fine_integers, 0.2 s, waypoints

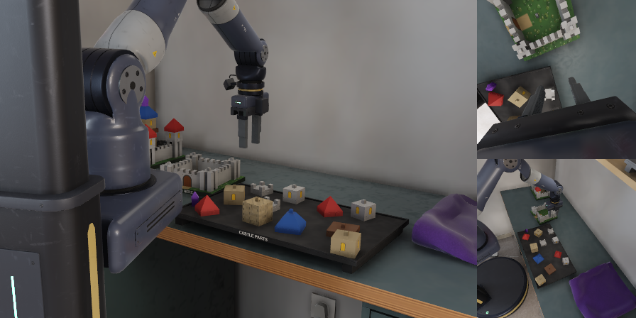R 589 -136 877, 1 1 -100, 94 -33 0, 50. Base. Camera -829 -439 1202, 94 22 -25, 23 -97 1
58914,-13581,87705,-25623,-18163,-142,4992,0,0,0

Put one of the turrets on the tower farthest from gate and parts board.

55603,-17742,87694,-25907,-17841,-17,4992,-8,4,0
